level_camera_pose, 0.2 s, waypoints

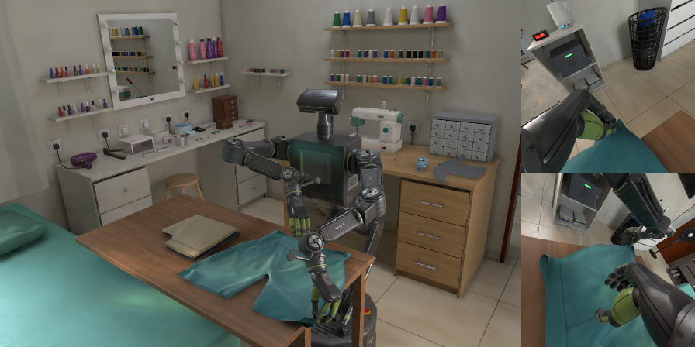R 122 749 1399, -1 100 0, 20 0 -98, 50, tips 15 14 125, 21 79 126, 4 80 126, -13 80 121, -27 82 109. L 129 826 997, -26 94 -21, -65 -1 76, 0, tips 14 -37 126, 21 -50 125, 5 -52 126, -13 -47 122, -28 -49 110. Base. Camera 1644, -2 34 94, 100 5 0
R531687600499600500520500402050t500500500i500500500m500500500r500500500l500500500 L532707499474594479435499576000t500500500i500500500m500500500r500500500l500500500 B500500500

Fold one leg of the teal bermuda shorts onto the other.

R548690597500600500547500412049m500499501r499499501l499500500 L532706499474594479436499577000t501481494i499509497m500504498r500499500
